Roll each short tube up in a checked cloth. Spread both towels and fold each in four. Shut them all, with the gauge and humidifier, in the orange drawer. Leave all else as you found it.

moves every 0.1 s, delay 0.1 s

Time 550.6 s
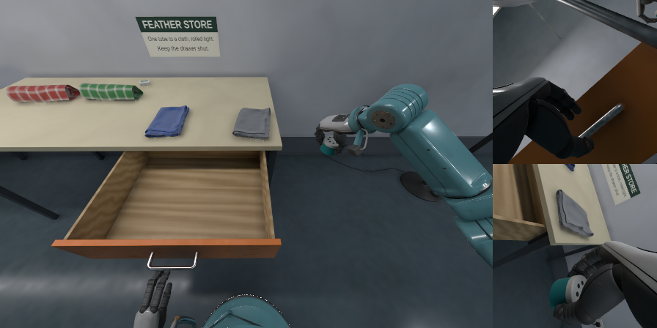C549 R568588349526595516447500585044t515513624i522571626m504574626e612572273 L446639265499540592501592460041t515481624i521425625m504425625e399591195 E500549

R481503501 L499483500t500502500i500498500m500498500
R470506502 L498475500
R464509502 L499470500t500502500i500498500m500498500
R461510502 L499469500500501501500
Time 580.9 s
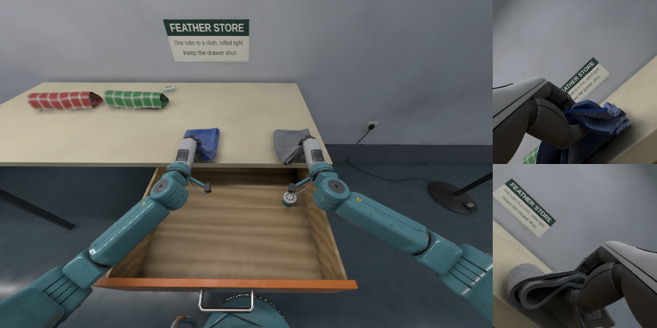C549 R552601360501565576500424565006t515537623i519558624m504558624e608588260 L457602360500565576500576435005t517463623i524443625m504442625e409601253 E500549

R500481508495500500500i501482492 L500481508495501500500t502470486m500510495
R501479509494500500500 L500479510494500500500m500511495
R500477510493500500500 L500477510493500500500
R500475511492500500500t503528487 L500475511493500500500
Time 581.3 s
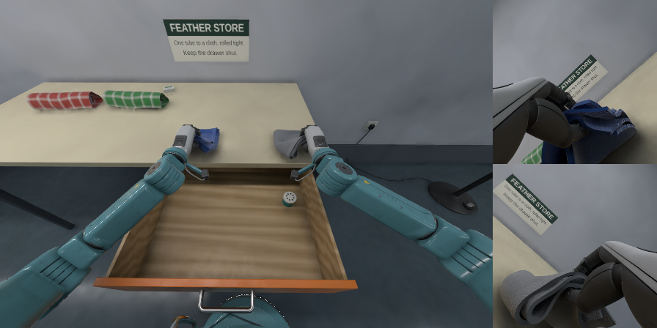C549 R552593363501571570500430571006t516537623i520558624m504558624e609584265 L457593364501571570499570429005t518463624i524443625m504442625e407596261 E500549

R500473511492500500500 L500473511493500500500i496520491
R500472510493500500500e499480520 L500472510492500500500
R500473509493500500500e499479519 L500472509492500500500
R500474508493500500500 L500473508493500500500t499468485i491516493
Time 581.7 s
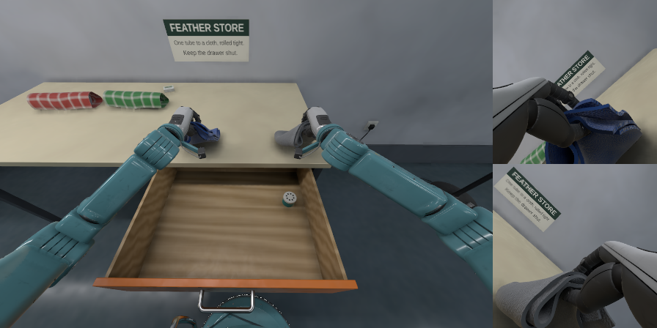C549 R552582367501578562500438578006t516537623i520558624m504558624e609577273 L457582368501579562499562421004t520463624i529445624m504443624e407589271 E500549

R500474507493500501500 L500474507494500500500
R500474506493500500500i500482493 L500474507493500500500i492518492
R500473506493500500500 L500474506493500500500i496520491m501509496
R500473506494500500500 L500473505494500500500e504478519
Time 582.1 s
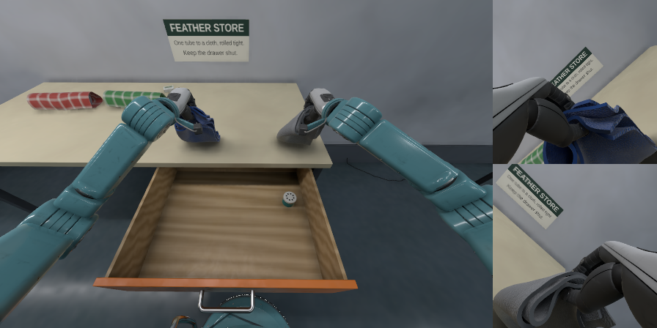C549 R552571370501584554500446584006t516536623i521557624m504557624e607569280 L457571371501585553500553415004t517462624i519442625m504444624e409581281 E500549

R500475505494500500500i499482492m500491496 L500474505494500500500
R500477503494500500500t503530486 L500477504494500500500
R500480502495500500500 L500481502495500500500
R500485502497500500500 L500485501497500500500
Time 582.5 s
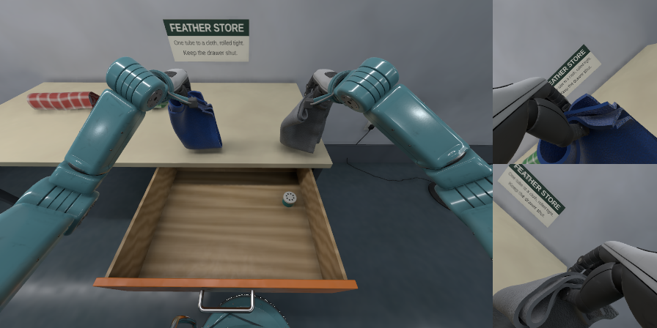C549 R552561371501589546501454589005t518536623i525556624m504557624e605562286 L457561372501589546499546411003t518462624i516442625m504445623e411573288 E500549

R500491501498500500500i494484493m501490496 L500490501498500500500
R500496500
Ri496483492
R500499500i499482492
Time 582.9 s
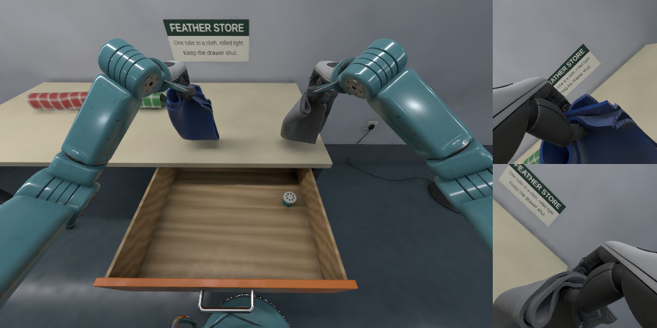C549 R552558372501590543501457590005t516536623i521557624m505556624e603559288 L457558372501590543499543410003t518462624i516442625m504445623e413569291 E500549

hold
hold
hold
hold
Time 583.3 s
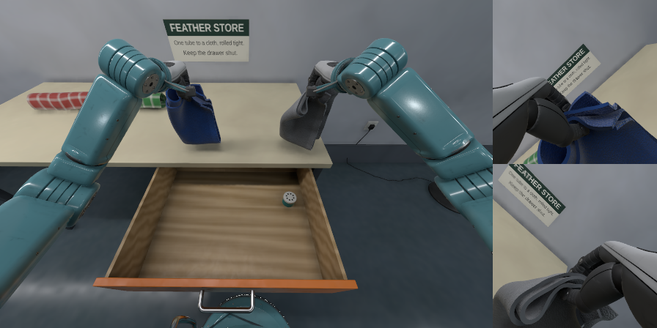C549 R552558372501590544501456590005t517536624i523556624m505557624e603559288 L457558372501590544499544410003t518462624i516442625m504445623e413569291 E500549

hold
hold
hold
hold
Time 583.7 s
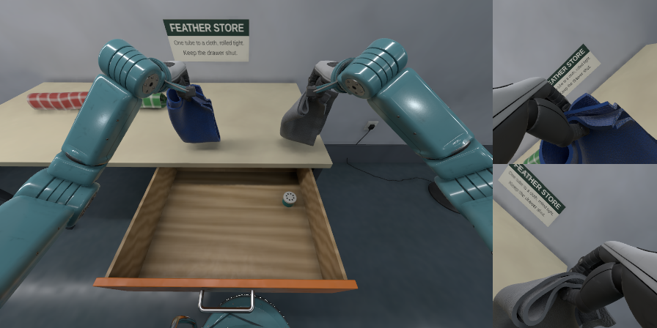C549 R552558372501590544501456590005t517536624i523556624m505557624e603559288 L457558372501590544499544410003t518462624i516442625m504445623e413569291 E500549

hold
R500500500
hold
hold
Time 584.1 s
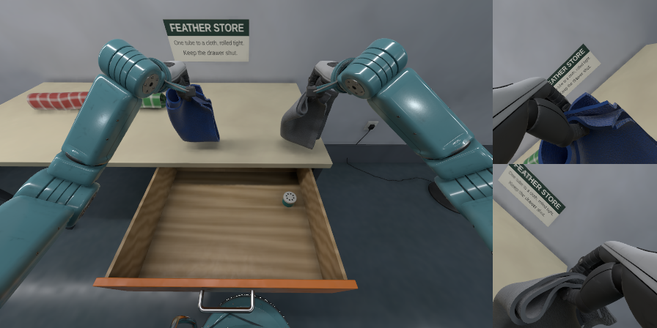C549 R552558372501590544501456590005t517536624i523556624m505557624e603559288 L457558372501590544499544410003t518462624i516442625m504445623e413569291 E500549

hold
hold
hold
hold
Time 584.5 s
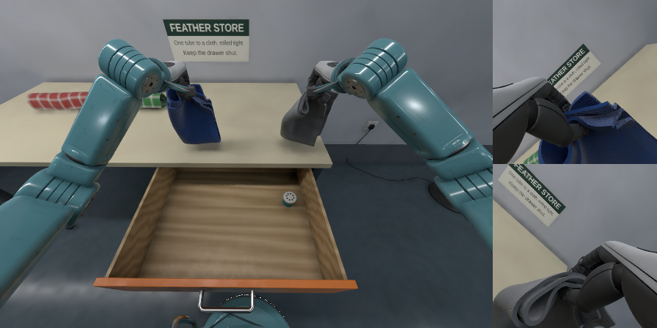C549 R552558372501590544501456590005t517536624i523556624m505557624e603559288 L457558372501590544499544410003t518462624i516442625m504445623e413569291 E500549

hold
hold
hold
hold
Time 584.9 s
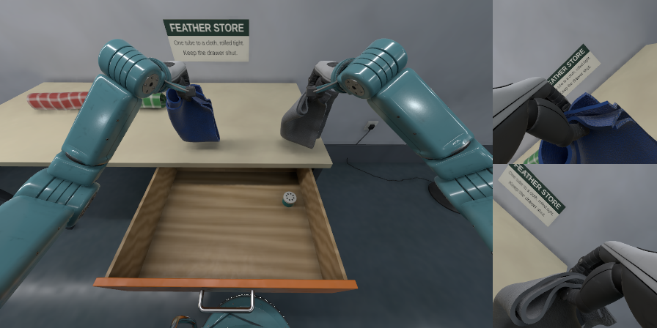C549 R552558372501590544501456590005t517536624i523556624m505557624e603559288 L457558372501590544499544410003t518462624i516442625m504445623e413569291 E500549

hold
hold
hold
hold
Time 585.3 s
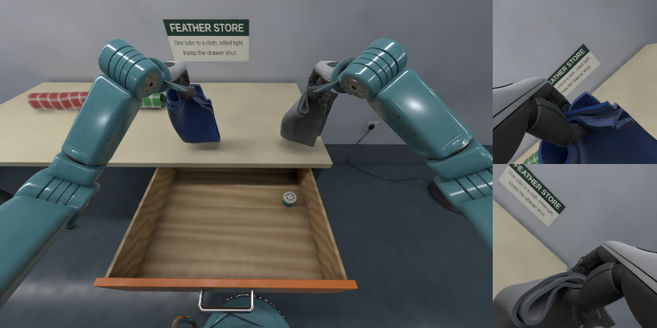C549 R552558372501590544501456590005t517536624i523556624m505557624e603559288 L457558372501590544499544410003t518462624i516442625m504445623e413569291 E500549

hold
hold
hold
hold
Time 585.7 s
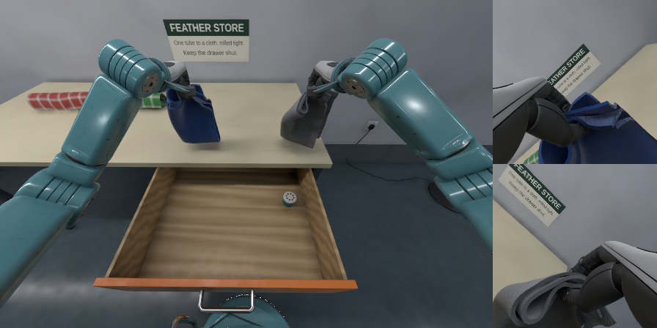C549 R552558372501590544501456590005t517536624i523556624m505557624e603559288 L457558372501590544499544410003t518462624i516442625m504445623e413569291 E500549

hold
hold
hold
hold
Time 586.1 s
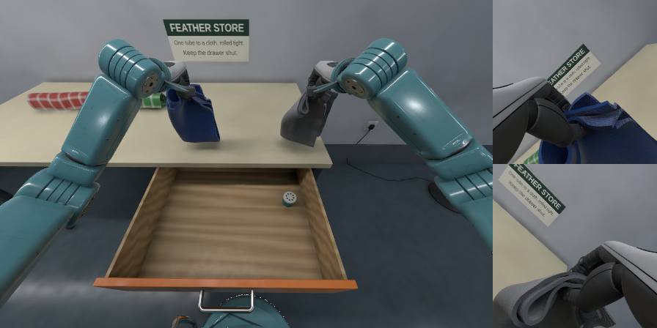C549 R552558372501590544501456590005t517536624i523556624m505557624e603559288 L457558372501590544499544410003t518462624i516442625m504445623e413569291 E500549

hold
hold
hold
hold
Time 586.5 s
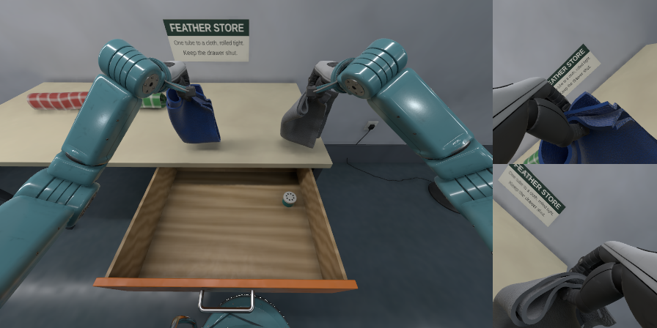C549 R552558372501590544501456590005t517536624i523556624m505557624e603559288 L457558372501590544499544410003t518462624i516442625m504445623e413569291 E500549

hold
hold
hold
R503500500500498500500 L502499496500503500500
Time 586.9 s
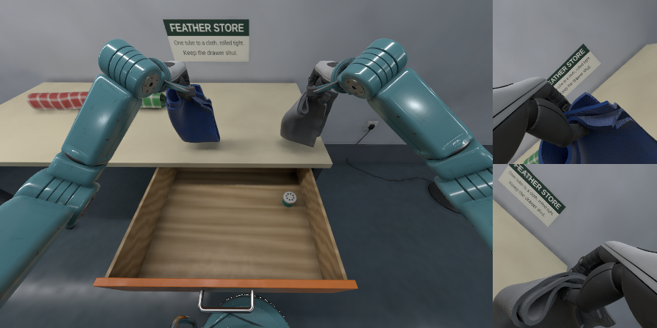C549 R552558372501590544501456590005t517536624i523556624m505557624e603559288 L457558372501590544499544410003t518462624i516442625m504445623e413569291 E500549

R505500500500497500500 L505499491500507500500
R508500499499495500500 L508499485500511500500
R509500499499493500500 L510499482499514500500
R511500499499493500500e514495491 L512499481499516500500
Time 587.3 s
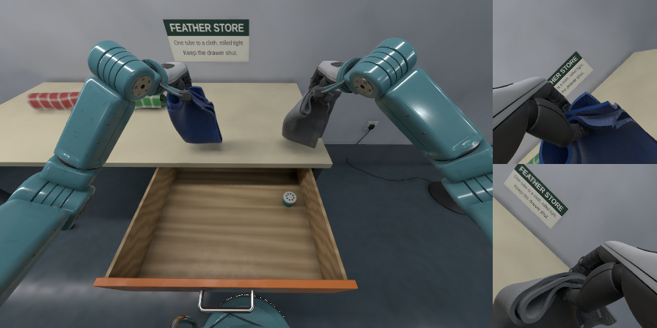C549 R554558372498590543495457590005t518536624i523556624m505556624e605559287 L460558368506590543488544411003t518462624i516442625m504445623e410570289 E500549

R510500499499493500500 L514499481499516500500
R510499500499492500500 L515499481499515500500
R510500499499492500500 L515499481499515501500
R510500499499493500500 L516500481499516500500
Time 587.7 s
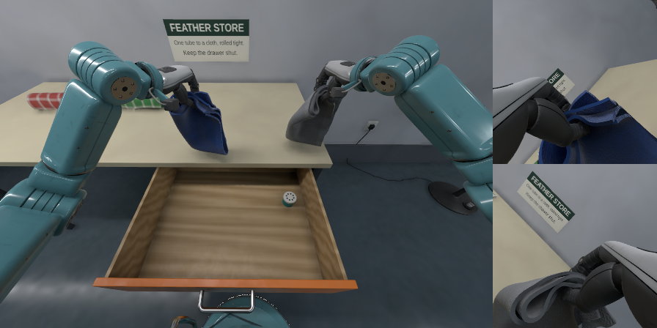C549 R558558371494591541485458590005t518536624i523556624m505556624e611557283 L466557360515590540468543415003t519462624i516442625m504445623e407571287 E500549

R510499499499493500500 L517500482499516500500
R510499499499492500500 L518500482499515500500
R510500499499492500500 L519499482499515500500
R510500499499493500500 L520500481499516501500
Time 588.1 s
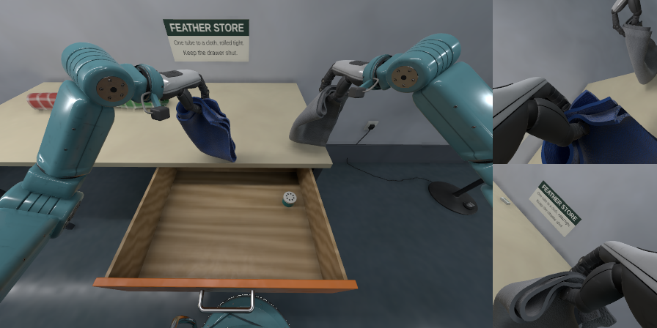C549 R562558371489591539475459588005t518536624i523556624m505556624e614556280 L474558351523591535450542424002t519462624i516443625m504446623e406571286 E500549

R510500499500494500500 L522501480499516501500
R511500498500494500500 L525502479499515501500
R512500498499493500500 L527504478499515501500
R512499498499493500500 L529505478499516501500
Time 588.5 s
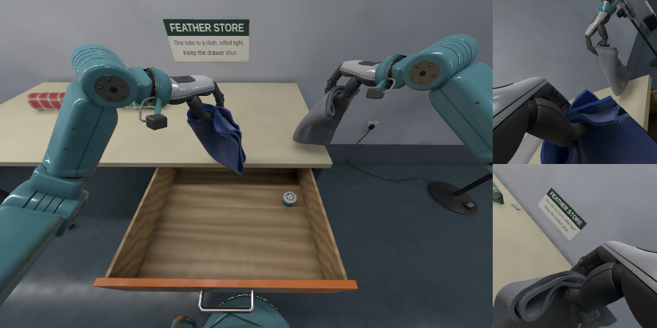C549 R567558370486592538467460585005t519536624i523556624m505556624e617555277 L484558342529592528433540437002t519462624i516443625m504446623e407572287 E500549

R511499497499493500500 L531507478498516501500
R511500497499494500500 L532508478499515501500
R511500498499494500500 L532509478499515501500
R510500498499493499500 L531510480499516501500
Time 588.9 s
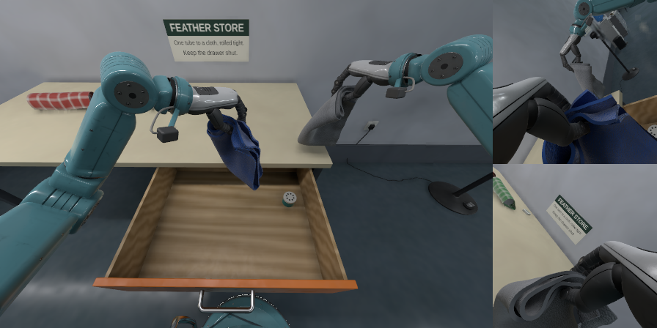C549 R571558369482592535459461582005t519536624i523556624m505556624e619554275 L498561333532593520420538454002t520462624i516443625m504446623e413573289 E500549

R508500498499493499500 L530510483499516502500
R506499499499494500500 L528510486499515502500
R505499499499494500500 L526511489499515501500
R502500499500495500500 L523513493499513501500
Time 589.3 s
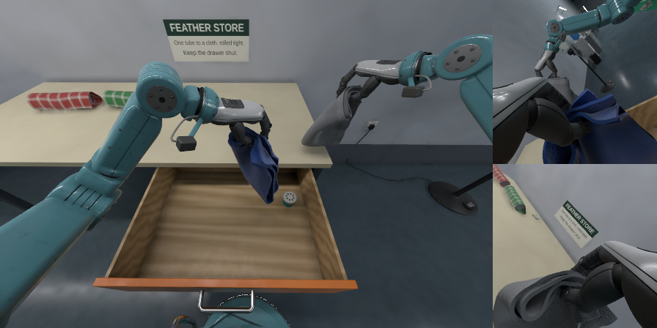C549 R575558368479593532451462578005t519536624i523556624m505555624e620553274 L510566326533594511410535473002t520462624i516443625m504446623e421574291 E500549

R501500500500497500500 L521514496499510501500
Rt500531486 L521516497500508501500
R500499500 L520518497500507501500
L519521497500506501500
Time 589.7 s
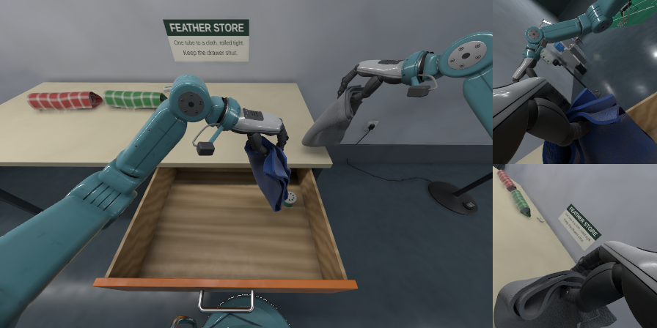C549 R575558368478593531448462577005t519536624i523556625m505555624e620553275 L520572323533594505407533486002t520462624i516443625m504446623e428575293 E500549

Ri497481492 L518523497500505501500
Rm500491496 L516524498500505500500
Rt500531485 L514525499500506501500
Rt499532485m500490496 L511524499500506501500
